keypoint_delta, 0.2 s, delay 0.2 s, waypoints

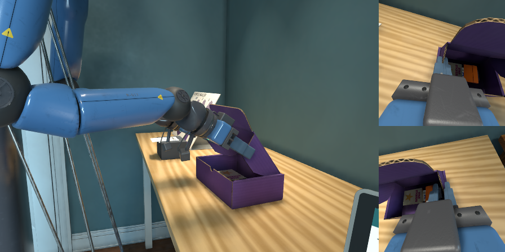R 141 164 625, 79 55 29, 33 1 -94, 16. L 71 173 826, 82 47 31, 36 -1 -93, 2. Base. Camera 309, 0 16 99, 100 0 0

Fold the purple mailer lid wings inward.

R474482490501499500501499500 L501501500497501505500501497 B500500500
